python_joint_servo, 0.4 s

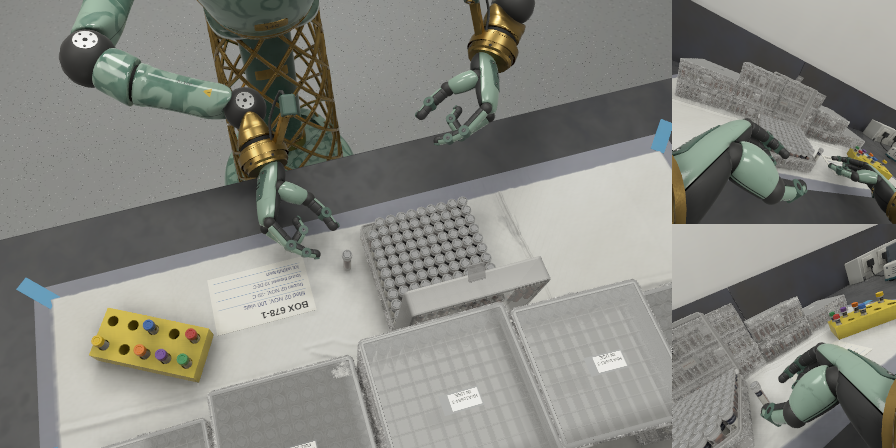R joints 96 24 76 92 -164 -58 173, 586 -24 39, 66 67 -32, 71 -70 -1, 19, tips 12 17 105, 13 62 106, 5 37 62. L joints 109 69 74 102 127 18 -134, 493 152 87, 17 -93 -34, -98 -18 0, 20, tips 12 -17 104, 13 -62 105, 5 -37 63. Torso joints 572. Camera 891 -72 705, -43 10 -90, 26 97 -2
right.servo_j([1.680, 0.422, 1.332, 1.599, -2.860, -1.008, 3.018])
right.gripper.move(0.019)
right.move_thumb(0.012, 0.017, 0.105)
right.move_index(0.013, 0.062, 0.106)
right.move_middle(0.005, 0.037, 0.062)
left.servo_j([1.895, 1.201, 1.289, 1.772, 2.216, 0.311, -2.342])
left.gripper.move(0.020)
left.move_thumb(0.012, -0.017, 0.104)
left.move_index(0.013, -0.062, 0.105)
left.move_middle(0.005, -0.037, 0.063)
torso.move(0.572)

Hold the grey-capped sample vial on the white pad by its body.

right.servo_j([1.710, 0.467, 1.281, 1.557, -2.862, -0.808, 2.990])
right.move_index(0.013, 0.061, 0.106)
left.servo_j([1.902, 1.201, 1.286, 1.772, 2.212, 0.315, -2.336])
left.move_index(0.012, -0.062, 0.105)
torso.move(0.571)
